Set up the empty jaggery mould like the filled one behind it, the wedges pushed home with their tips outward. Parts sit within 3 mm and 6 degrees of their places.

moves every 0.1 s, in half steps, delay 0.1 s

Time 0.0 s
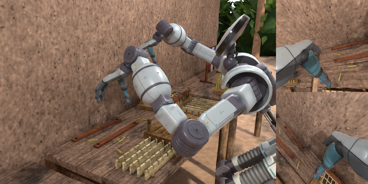C517 R514601712501600500403501526119t521486652i530630654m506630655e600584796 L474619594500600500597500474119t522514652i530370654m506370654e553628507

hold
R500496500 L500496500
R500488500e491510497 L500488500e498498506
R500478500e485512495 L500478500e497492508
R500470500e486504493 L500468500e499482508
R502462501e488492491 L503462499e499474508
R503450499e489482490 L502452501e498466510
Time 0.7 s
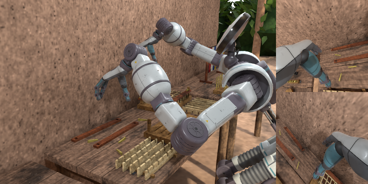C517 R514597712501600500403501526119t521486652i530630654m506630655e597585795 L474615594500600500597500474119t522514652i530370654m506370654e552627509

R503446499e489478490 L502446501e496462511
R500438500e488472487 L500436500e493458514
R499442502e491470488 L500440500499500502500e496458511
R500448500501500503500e495468492 L499448502e499458508
R501450498e496466492 L500452500e501456504
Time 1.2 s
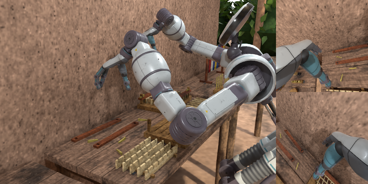C517 R514582712501600500403501526119t521486652i530630654m506630655e595579792 L474600594499600500597501474119t522514652i530370654m506370654e551617512

R501452498e496466492 L500452500e501458504
R500454500e496466492 L501452498e500460506
R500456500e498466493 L500456500e502460505
R500454500e498464493 L500454500e503456503
R500450500e498462493 L500450500e502454505
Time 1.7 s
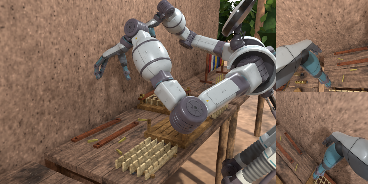C517 R514570712500600500403499526119t521486652i530630654m506630655e594571791 L474588593499600500597501474119t522514652i530370654m506370654e551606513

R500450500e501460492 L500448500e502454505
R500448500e501458492 L500450500e505454504
R502450501e503458492 L500450500e506452502
R502450501e503460492 L501450498e506452502
R502456501e505462493 L500456500502500501500e508456503
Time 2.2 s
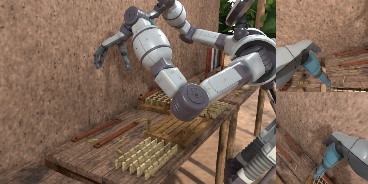C517 R514557712500600500403500526119t521486652i530630654m506630655e594560789 L474575594499600500597501474119t522514652i530370654m506370654e552594515

R500454500e505462491 L500454500e508456503
R500454500e507460492 L502454501e509454503
R501454498e508458490 L502452501e509452503
R501458498e510462491 L502456501e511452504
R500456500e510464489 L500458500e511454506
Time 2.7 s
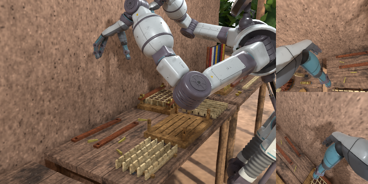C517 R514546712500600500403500526119t521486652i530630654m506630655e596550787 L475563594498600501597502474119t522514652i530370654m506370654e554582515

R500458500e513466488 L498460499e513456505
R500464500e516468486 L498464499e515456505
R497476501e519472488 L498476499498500499500e519460505
R496488501e515486488 L499488502e517474506
R495500502501500498500e504504489 L497500501e508490507
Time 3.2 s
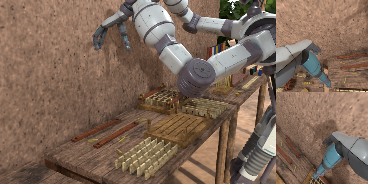C517 R514536712500600500403500526119t521486652i530630654m506630655e599542783 L474554593499600501597501474119t522514652i530370654m506370654e557571517

R495510502499500497500e495518492 L496512501499500497500e502506505
R496504501
hold
hold
hold
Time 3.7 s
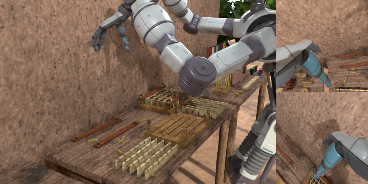C517 R513537712501600500403501526119t521486652i530630654m506630655e599543782 L473555594500600500596500474119t522514652i530370654m506370654e559570518

hold
B499502498
B497506495
B494511491
B491517488
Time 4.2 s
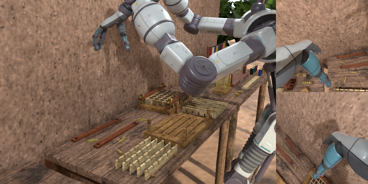C517 R514537712501600500404501526119t521486652i530630654m506630655e600543781 L474555594500600500596500473119t522514652i530370654m506370654e558570518

B488522484
B486526481
B484529478
B482533476
B481536473
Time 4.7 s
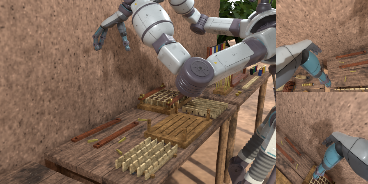C517 R522537708501600500405501532119t521486652i530630654m506630655e611543773 L475554593500600500595500468119t522514652i530370654m506370654e554570512

B480538471
B480540470
B479541470
B479541469
B479540469
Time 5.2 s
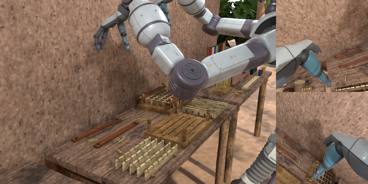C517 R534537702501600500409501541119t521486652i530630654m506630655e629543757 L475554591500600500591500458119t522514652i530370654m506370654e546570503

B479539470
B480538472
B481535474
B483532476
B485528479
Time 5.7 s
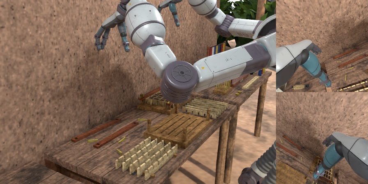C517 R545537694500600500414501550119t521486652i530630654m506630655e646543739 L476554590500600500586500449119t522514652i530370654m506370654e537570495

B487525481
B489520485
B492515488
B495510492
B497506496
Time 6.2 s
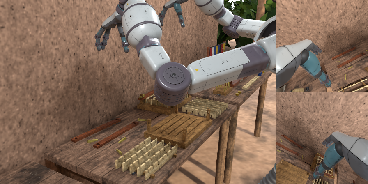C517 R552537688501600500417501556119t521486652i530630654m506630655e655543727 L476554589500600500583500444119t522514652i530370654m506370654e532570491

hold
hold
hold
hold
hold
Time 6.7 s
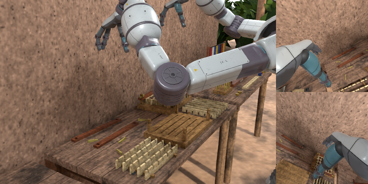C517 R552537688501600500417501556119t521486652i530630654m506630655e656543726 L476554589500600500583500443119t522514652i530370654m506370654e531570490

hold
L503512499t500498501i500502501m500502500
L505526498t500495501i500506501m500506500
L508544496t500492501i500508501m500509500
L508552495t500490501i500509500m500510500
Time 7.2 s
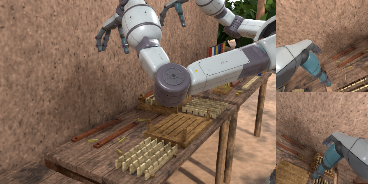C517 R552537688501600500417501556119t521486652i530630654m506630655e656543726 L477557589500600500582500443118t522511653i530374655m506372654e532571489

L513566494t500490500i500509500m500511500
L515576493t499489500i500510500m500511500
L515590493t499489500i500510500m500511500
L516598491t500489500i500511500m500510500
L518602492500498500500t500489500i500511500m500510500
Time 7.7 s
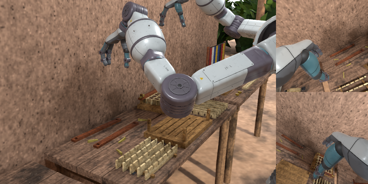C517 R552537688501600500417501556119t521486652i530630654m506630655e656543726 L480574587500600500583500444084t521495653i530390655m506390654e537579481

L518602492t500490500i500511500m500511500
L518600492t500491500i500510500m500511500
L520602492t500491500i500510500m500511500
L518602492t500491500i500511500m500511500e533520461
L518604492t500491500i500511500m500511500
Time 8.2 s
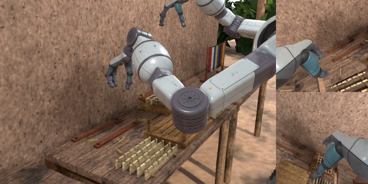C517 R552537688501600500417501556119t521486652i530630654m506630655e656543726 L484600585500600500583500444052t521479653i530407655m506407654e546587470

L518602492t500490500i500506500m500510500
L520602490t500490500i500506500m500505500
L519602490499500502500t500499499i500504499
L518602492t501491498i500511498m500504499
L518600492t500498500i500502500m500501500
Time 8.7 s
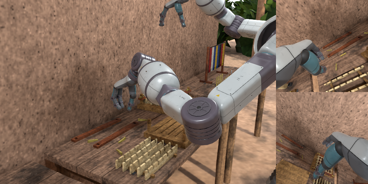C517 R552537688501600500417501556119t521486652i530630654m506630655e656543726 L489626583499600500583500444026t521466653i530419655m506419655e554593463

L518596492t500497500i500501500m500501500
L515592493502498501500t501489497i500505498m500504498
L515586493t500501500i500498500m499500500
L513574494t499503501i500496501m500499501
L510564495t499506502e514514497
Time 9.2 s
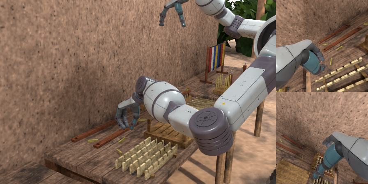C517 R552537688501600500417501556119t521486652i530630654m506630655e656543726 L493650581499600500584501445012t522457651i530426653m506423653e561600460

L508556496
L508550496
L505544498
L503538499
L501530498
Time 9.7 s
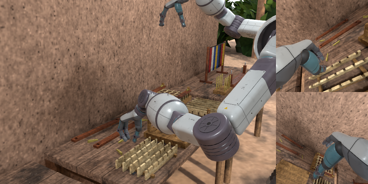C517 R552537688501600500417501556119t521486652i530630654m506630655e656543726 L495664580499600500583501445022t521464653i530421654m506421655e564604459

L503524499
L502514501
hold
hold
hold
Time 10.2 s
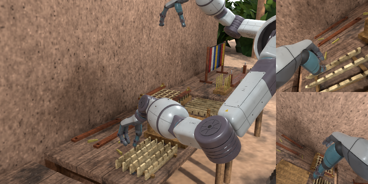C517 R552537688501600500417501556119t521486652i530630654m506630655e656543726 L496669580499600500584501445022t521463653i530421654m506421655e565606460

hold
L504516499t500496500i500503500m500504500
L507534498499500497500t500494500i500504500m500506500
L509546499i500505500
L503540499t500495500i500505500m500506500
L502530501t500496500i500505500m500506500
L500518500t500496500i500505500m500506500
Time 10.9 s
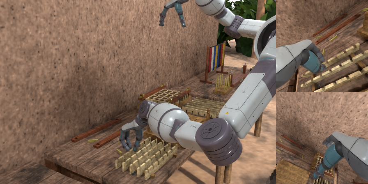C517 R552537688501600500417501556119t521486652i530630654m506630655e656543726 L497676580500600500583500445010t521457653i530426655m506428655e567609461

L500508500t500501500i500505500m500501499
Li500505500
Lt500496499i500501499m500503499
Lt501490497i500503498m500504499
Lt501486496i500505497m500505498
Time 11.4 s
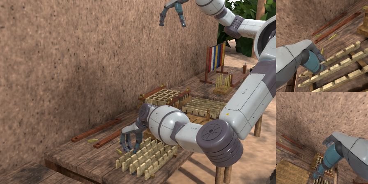C517 R552537688501600500417501556119t521486652i530630654m506630655e656543726 L497679580500600500584500445006t521458654i530432655m506431654e568610461

Lt501486496i500507498m500505498
Lm500506498
hold
hold
L500482500
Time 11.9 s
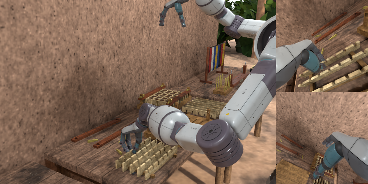C517 R552537688501600500417501556119t521486652i530630654m506630655e656543726 L497679580500600500583500445003t521455653i530432655m505431655e568610461

L500460500
L500434500
L502420501
L502398501e475456487
L503384503e472452488
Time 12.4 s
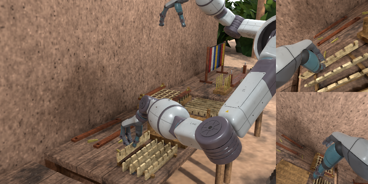C517 R552536688501600500417501556119t521486652i530630654m506630655e656543726 L497668580500600500584500445003t521455653i530431655m505432655e566606459

L512382513e471460498
L532396529499500496500
L560430552496500492500
L583464570495500492500
L597490584493500491500
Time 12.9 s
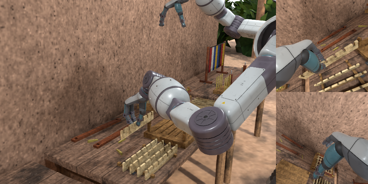C517 R552537688501600500417501556119t521486652i530630654m506630655e656543726 L503642585502600500584498445003t521455653i530431655m505432655e559599460

L602498588493500491500
L605500591493500489500
L607502592493500489500e485554605
L606502589493500489500
L604500589493502491500t501488496m501506496
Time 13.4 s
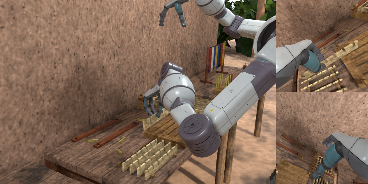C517 R552537688501600500417501556119t521486652i530630654m506630655e656543726 L529641606510599494583489446003t521455653i530431655m505432655e556614483

L606502589493502489500
L606500589493500489500
L606500589493500489500
L604502589493500491500e514532626
L602504588495500492500e508516618
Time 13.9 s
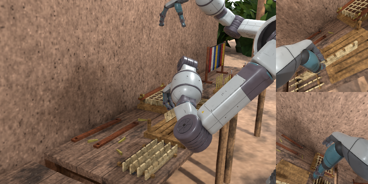C517 R552537688501600500417501556119t521486652i530630654m506630655e656543726 L556640628518598488582479446003t522455653i530431655m506432654e557626513

L596510582495500492500e483484600
L578538567496500492500e479478569
L555568548498500495500e500498536
L532590524499500496500e520522503
L512588507
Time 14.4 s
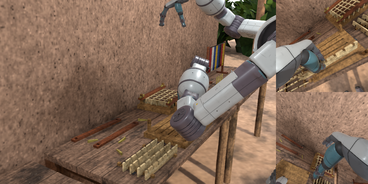C517 R552537688501600500417501556119t521486652i530630654m506630655e656543726 L578648646523596484580471448003t522455653i530431655m506432654e556626536

L501576498501500498500
L497562497
L498544499
L501532498
L500514500
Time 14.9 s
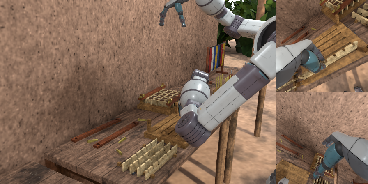C517 R552536688501600500417501556119t521486652i530630654m506630655e656543726 L580665647525595483580470448003t522455653i530431655m506432654e561631532

hold
hold
hold
hold
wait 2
L499506496509506499500
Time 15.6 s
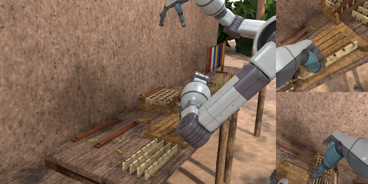C517 R552537688501600500417501556119t521486652i530630654m506630655e656543726 L580667647525595483580470448003t522455653i530431655m506432654e561631531

L499512491516510497500
L497520490
L498522495
L500520500
L499516502502500501500
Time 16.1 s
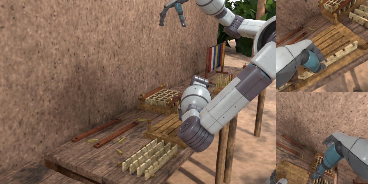C517 R552536687501600500417501556119t521486652i530630654m506630655e656543726 L580671646525596489577473442003t522455653i530431655m506432654e562632525

L496508505
L495506502t500489497i499508497m500505498e494494500
L496502505e494494504
L498502506503500503500
L505502504509500512500
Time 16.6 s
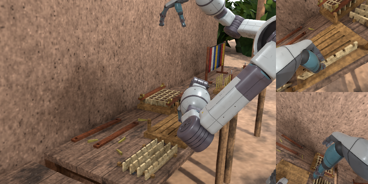C517 R552536688501600500417501556119t521486652i530630654m506630655e656543726 L579673647525596490577474442003t521456653i529432655m506432654e562632525

L511504498512500519500
L517504493515500524500
L516506491516500525500
L514508490515502523500
L510506489512500519500
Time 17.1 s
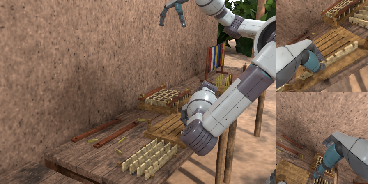C517 R552537688501600500417501556119t521486652i530630654m506630655e656543726 L581674647508600501580494440003t521456653i529432655m506433654e564634520

L506504494509500512500
hold
hold
hold
L500502500498500499500t500491497i500505498m500504498
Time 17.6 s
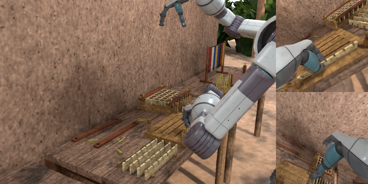C517 R552536688501600500417501556119t521486652i530630654m506630655e656543726 L582674646501600506580503440003t521456653i529432654m506433654e566635516

Lt500497499i500502499m500501499
Lt500501500i500499500m500499500
hold
Lt500501500i500499500m500499500
Li500499500m500499500
Lt500503500i500497500m500497500
Lt500506500i500493500m500492500
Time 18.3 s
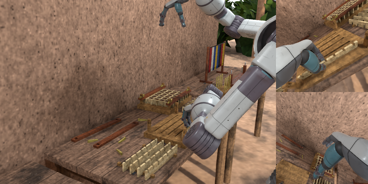C517 R552537688501600500417501556119t521486652i530630654m506630655e656543726 L582674646501600506580502440008t521458654i529430654m505431654e566635517

Lt500506500i500492500m500491500
Lt500503499
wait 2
Li501499500
L500498500
L500494500
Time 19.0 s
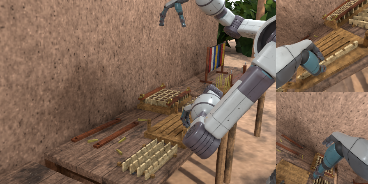C517 R552537688501600500417501556119t521486652i530630654m506630655e656543726 L582674646501600506580502440022t521463653i529421654m505421654e566635517

L500478500e490492505
L497462497e483488505
L484450486e479480494
L470452472e475476476
L449466454499498502500e473468452
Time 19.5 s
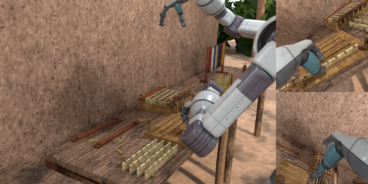C517 R552537688501600500417501556119t521486652i530630654m506630655e656543726 L581668645501600506580503440022t521463653i530421654m505421654e564633517

L435486438e475462429
L419498424498498499500e476454406
L410498414498498499500e478444396
L406500408497498501500e479436393
L406500408497498501500e483432394
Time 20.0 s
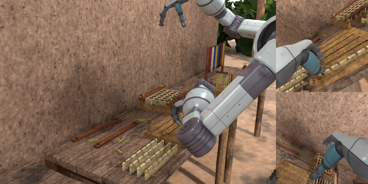C517 R552536688500600500417501556119t521486652i530630654m506630655e656543726 L564663629500600505580502441022t521463653i530421654m505421654e557622498

L403500410497496501500e488428398
L403500410e492426404
L401498409e497424408
L404500408498498499500e502424413
L403498410498496499500e503422420
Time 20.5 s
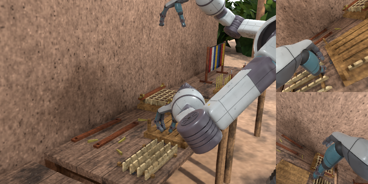C517 R552537688501600500417501556119t521486652i530630654m506630655e656543726 L540663606500600503582502442022t521463653i530421654m505421654e554604473

L405498410
L409500412497498501500
L413500417499498502500
L424506428499498502500
L435514438
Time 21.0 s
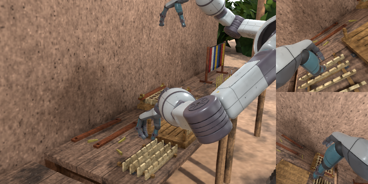C517 R552537688501600500417501556119t521486652i530630654m506630655e656543726 L516663584499600501583501444022t521463653i530421654m505421654e556587455

L456532456497498501500
L473544475
L491544490500498500500t500500501e501510504
L497530497
L500514500
